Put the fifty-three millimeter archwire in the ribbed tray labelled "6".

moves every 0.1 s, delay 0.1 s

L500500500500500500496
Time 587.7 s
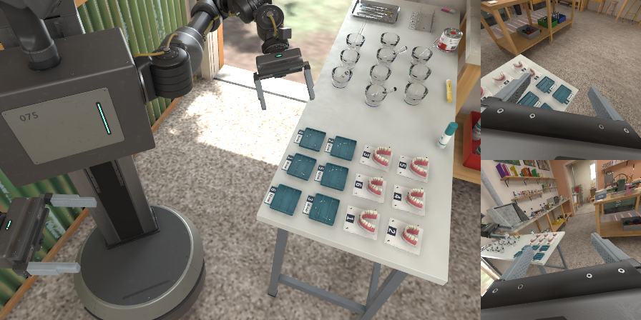C549 R434639328600507502502505400110e322673302 L528650424519550415402517487110e479638531

L505502499501498501500e507501499
L513506496502495503491e519505494
L522510493503491504500e527502492
L529514492505488506493e531492489
L533518491506486507500e532483488
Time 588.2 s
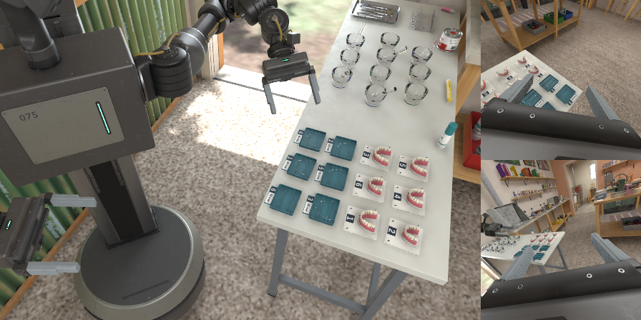C549 R434639328600507502502505400110e322673302 L535653422525553419403513479094e486639529

L536519490506485507493e534480484
L537519490506485507500e536482481
L537520490506485508494e537483478
L537521491506484508500e536483475
L536521491507484507493e537486472
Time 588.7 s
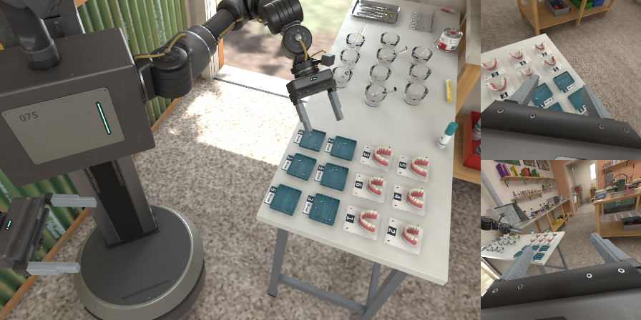C549 R434639328600507502502505400110e322673302 L554663417535566433411502455081e504630520

L535521491507484507500
L535521491506484507494
L535523491506484508500
L534523492507484508493
L534524492507484507500
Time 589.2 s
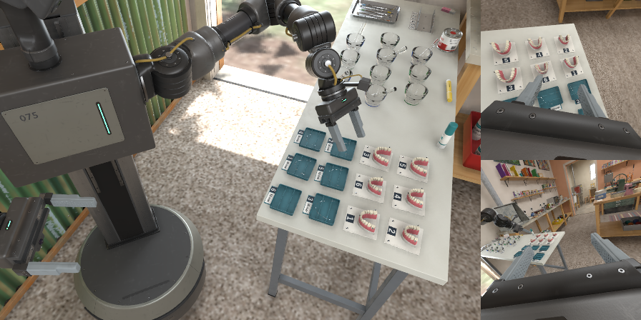C549 R434639328600507502502505400110e322673302 L572675412541578453427497432061e523625504

L533525492506484507497
L531526492506484507500
L530527492507484507500
L528528493507485507500
L524527494506486507500
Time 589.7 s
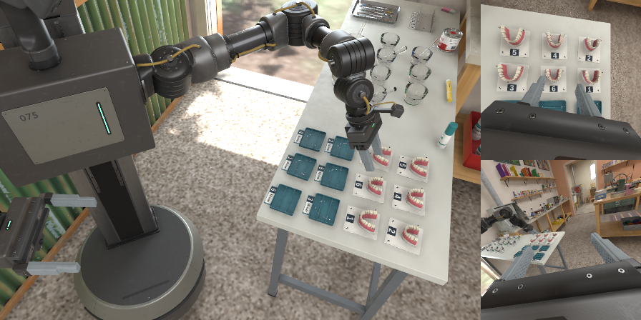C549 R434639328600507502502505400110e322673302 L589689408540588474449497414058e538629484

L519524496505488506500
L513520498504490504500
L508514499502493503500
L504507499501496501500
hold
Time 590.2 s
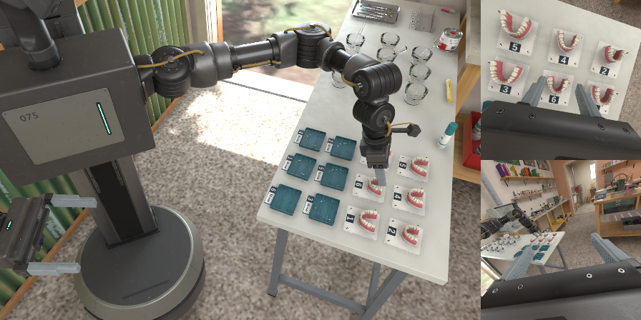C549 R434639328600507502502505400110e322673302 L597699406535593486465499406058e545637469

L500500500
L500500500
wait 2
L502503500
L506508499
L508513498
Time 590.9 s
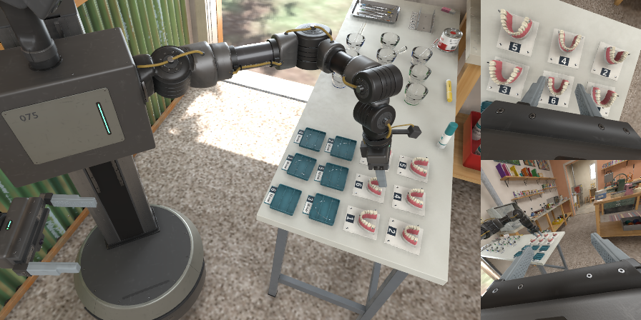C549 R434639328600507502502505400110e322673302 L597700406535593487466500406058e545637468

L508516499
L506516499
L503513499500500500500
L501510500
L501506500
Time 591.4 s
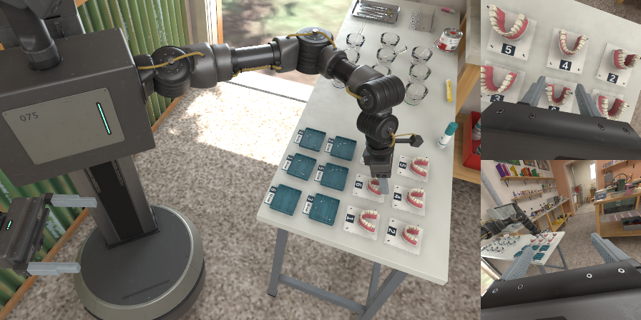C549 R434639328600507502502505400110e322673302 L601708406535593487466500406058e546639466

hold
hold
L499499500500500500497
L499500500500500500496
L500500500
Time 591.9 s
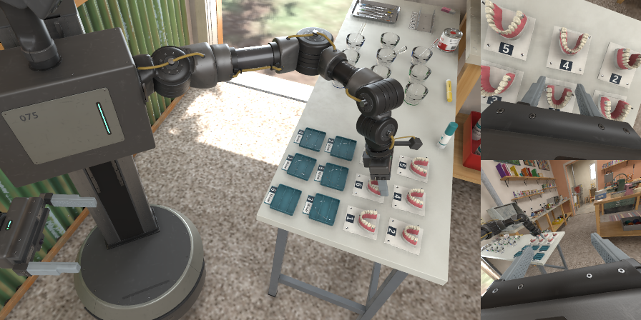C549 R434639328600507502502505400110e322673302 L601709406535593487466500406054e546640466

L500500500500500500497
hold
hold
L500499500
L500497500
L500494500
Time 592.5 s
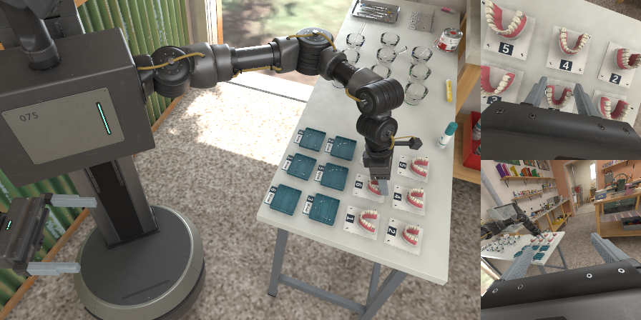C549 R434639328600507502502505400110e322673302 L601709406535593487466500406052e546640466

L500489501
L499486501
L499489500
hold
hold
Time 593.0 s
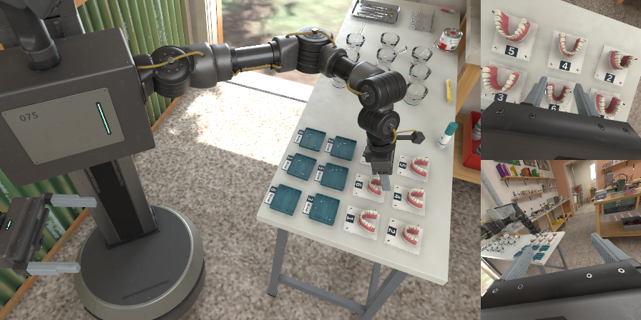C549 R434639328600507502502505400110e322673302 L601704406535593487466500406052e546639466

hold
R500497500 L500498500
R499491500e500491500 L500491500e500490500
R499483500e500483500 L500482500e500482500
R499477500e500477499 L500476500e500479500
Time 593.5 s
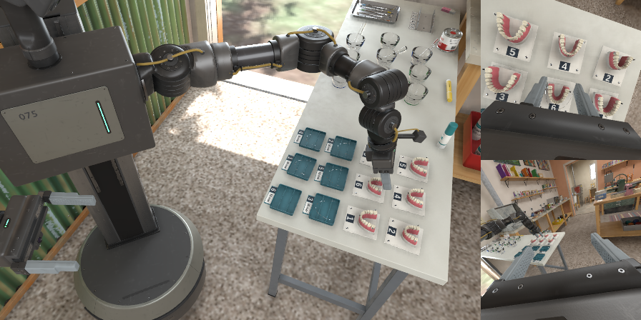C549 R434637328600507502502505400110e322671302 L601702405535593487466500406052e546638465

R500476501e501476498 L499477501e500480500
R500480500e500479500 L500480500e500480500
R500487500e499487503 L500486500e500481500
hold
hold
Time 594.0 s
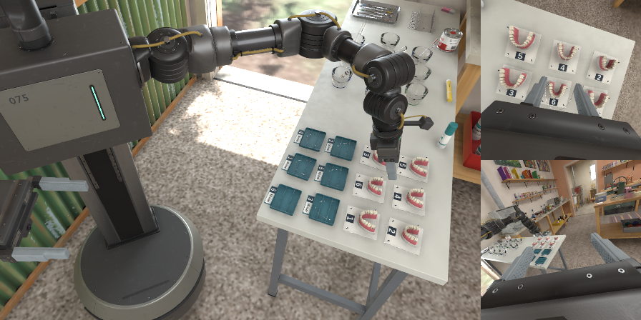C549 R434627328600507502502505400110e322660302 L601692406535593487466500406052e546627466

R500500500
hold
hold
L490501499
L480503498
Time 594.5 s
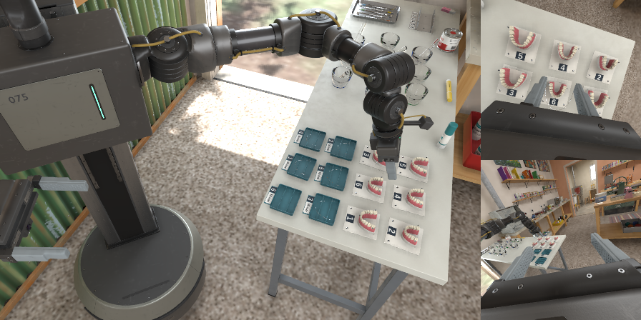C549 R434627328600507502502505400110e322660302 L601692406535593487466500406052e546626466

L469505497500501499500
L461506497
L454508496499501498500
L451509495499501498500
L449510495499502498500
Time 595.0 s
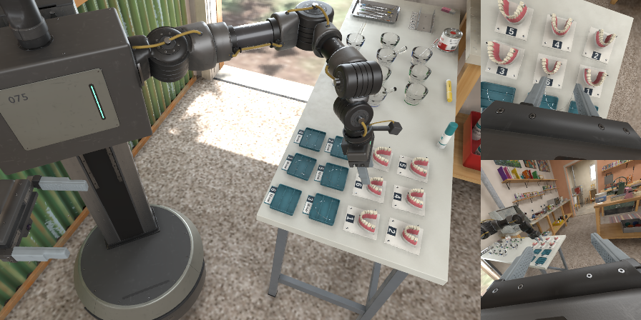C549 R434627328600507502502505400110e322660302 L582695404538592486465500406052e544624471

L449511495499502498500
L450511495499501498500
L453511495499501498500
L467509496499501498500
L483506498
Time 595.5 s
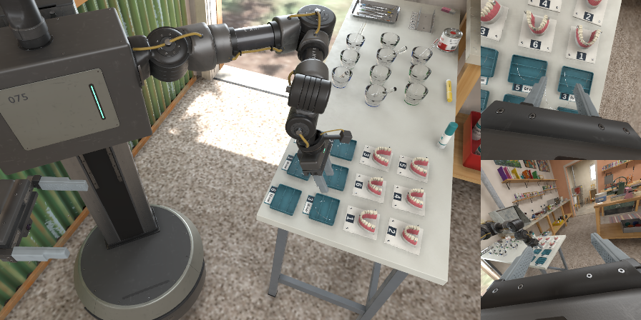C549 R434627328600507502502505400110e322660302 L556701401541589483462500407052e545626469

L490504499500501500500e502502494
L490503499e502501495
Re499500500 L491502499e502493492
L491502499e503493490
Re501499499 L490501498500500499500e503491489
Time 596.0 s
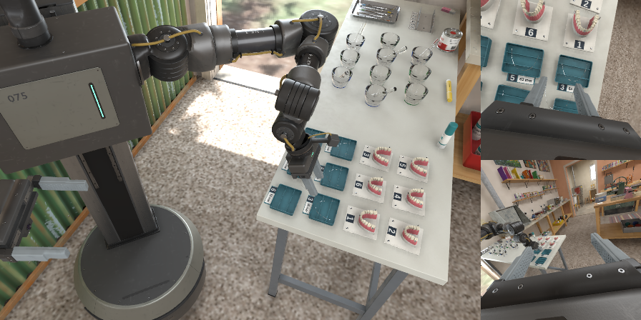C549 R434627328600507502502505400110e322660302 L551703400542589482462500408052e546628465

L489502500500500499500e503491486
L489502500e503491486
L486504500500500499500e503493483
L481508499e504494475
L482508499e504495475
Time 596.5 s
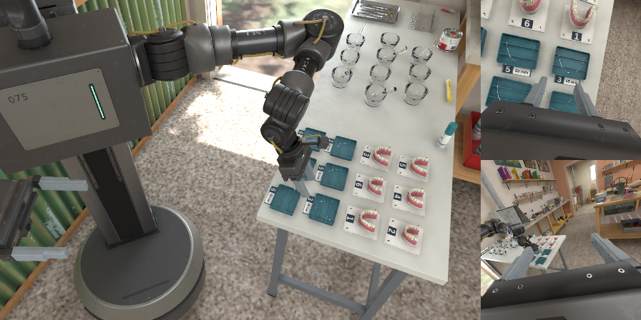C549 R434627328600507502502505400110e322660302 L544705400543589482461500408052e548624459

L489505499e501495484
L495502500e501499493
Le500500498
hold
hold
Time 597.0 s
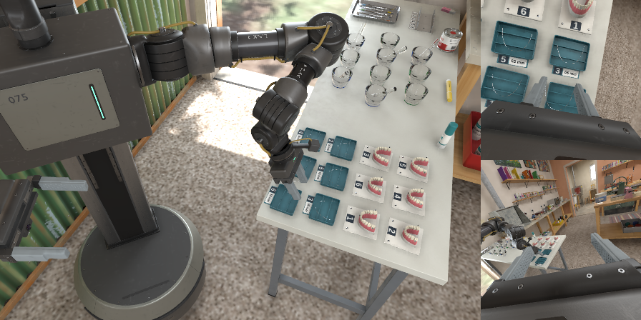C549 R434627328600507502502505400110e322660302 L540707399543589482461500408052e549623451

L499501499
L496504496
L493507493
L492511492
L492514492
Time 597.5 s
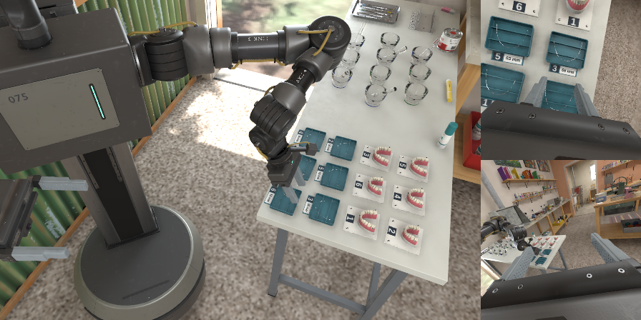C549 R434627328600507502502505400110e322660302 L538709397543589482461500408052e549623447

L494513495
L497510497
L499507499
L500504500499501500500
hold
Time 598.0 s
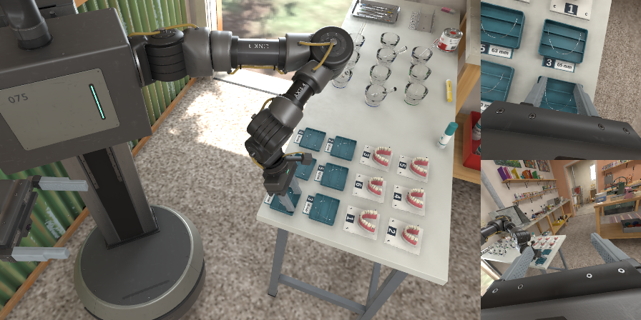C549 R434627328600507502502505400110e322660302 L536715395543589482461500408052e550624439

L500500500
hold
hold
L499500500500500500506
hold
hold
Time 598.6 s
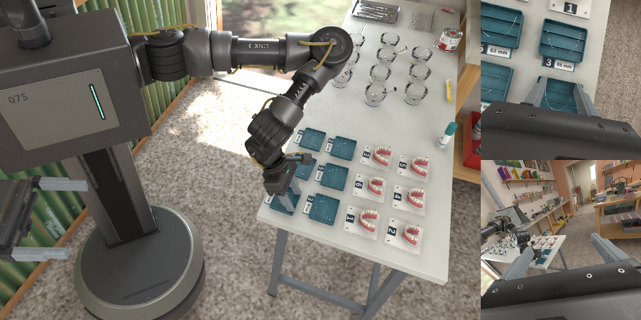C549 R434627328600507502502505400110e322660302 L536715395543588481461500408056e550625440

hold
L501497500
L501493500
L503487500
L506481501
L513476501
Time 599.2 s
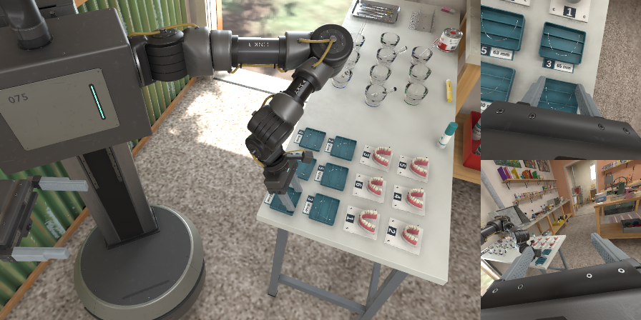C549 R434627328600507502502505400110e322660302 L537712395543588481461500408058e550624441

L521472501e497487529
L526472502e496488530
L527476502e495494528
L524482502e495499524
L518487501e496500516
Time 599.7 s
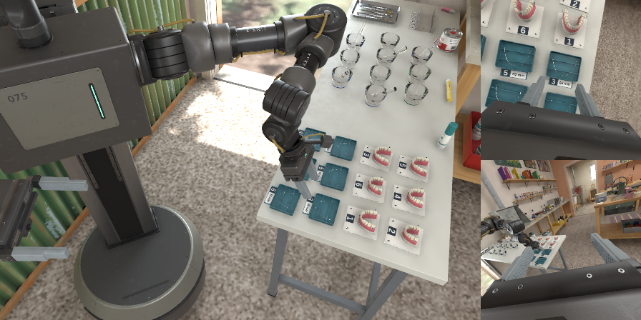C549 R434627328600507502502505400110e322660302 L548698396543588481461500408058e548619457

L512492500e498500507
L506496500
hold
hold
hold
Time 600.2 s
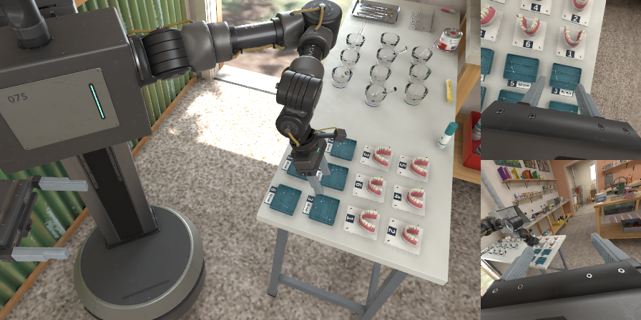C549 R434627328600507502502505400110e322660302 L553695396543588481461500408058e547620462

hold
hold
hold
hold
hold
